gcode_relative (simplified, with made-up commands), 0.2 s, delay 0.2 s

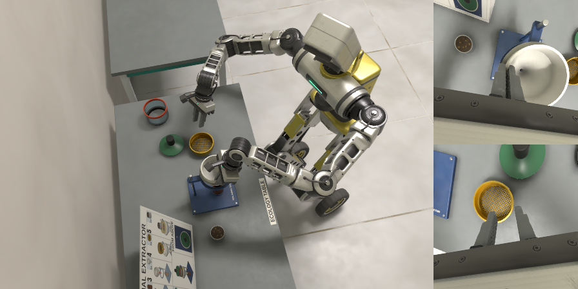R 503 -225 122, 34 14 -93, 15 -99 -9, 31. L 589 85 209, 35 -13 -93, -34 -94 0, 4. Base. Camera 839 631 1482, -22 -46 -86, -86 52 -6

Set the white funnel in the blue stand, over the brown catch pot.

T1 G91 G1 X3.9 Y-1.0 Z-12.0
T2 G91 G1 X0.2 Y0.1 Z-0.5 A0.2 B-0.1 C0.0 S0.0
